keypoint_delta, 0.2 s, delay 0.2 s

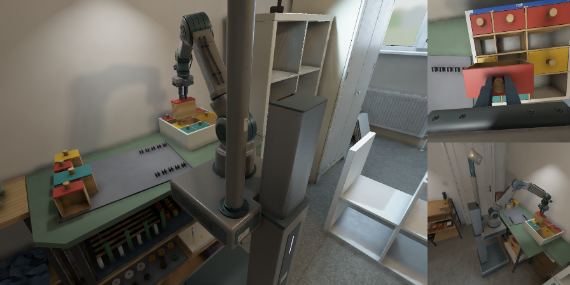R -182 349 1202, -10 99 12, 78 0 63, 19. Base. Camera 617, -1 48 88, 100 2 0

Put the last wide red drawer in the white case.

R548500604515500512485500488
